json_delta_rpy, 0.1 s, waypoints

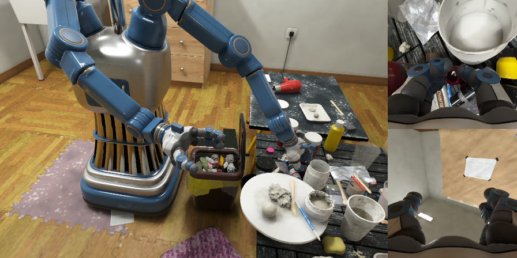R 488 420 340, 41 91 0, -91 41 0, 100, tips 0 -62 116, 15 61 117, -15 61 118. L 143 782 49, 5 61 -79, 89 -38 -24, 9, tips 0 18 114, 15 -9 112, -18 -19 117. Camera 984 480 777, -80 -14 -59, -18 98 1

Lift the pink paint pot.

{"right": {"position": {"x": 0.0, "y": -0.1, "z": 0.2}, "rotation": {"roll": 0.2, "pitch": 0.3, "yaw": -0.2}, "thumb": {"thumb_x": 0.0, "thumb_y": 0.1, "thumb_z": 0.1}, "index": {"index_x": 0.0, "index_y": -0.2, "index_z": 0.0}, "middle": {"middle_x": 0.5, "middle_y": 0.5, "middle_z": 0.0}}, "left": {"position": {"x": -1.6, "y": -3.4, "z": 19.1}, "rotation": {"roll": 0.0, "pitch": -0.1, "yaw": 0.0}, "grip": 0.00, "thumb": {"thumb_x": 0.0, "thumb_y": -11.4, "thumb_z": -7.4}, "index": {"index_x": 0.0, "index_y": 0.7, "index_z": 0.1}, "middle": {"middle_x": 4.5, "middle_y": 11.4, "middle_z": -5.9}}}
